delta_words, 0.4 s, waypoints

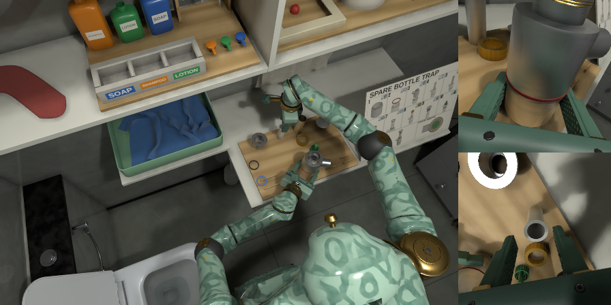R 198 972 583, -1 100 0, -2 0 100, 44. L 290 1053 435, 56 24 80, 82 0 -57, 61. Base. Camera 1898, -1 90 43, 100 1 0

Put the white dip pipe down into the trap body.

R down 14 away 1 tipright 1 L right 0 tipaway 0 close 9 B500500500
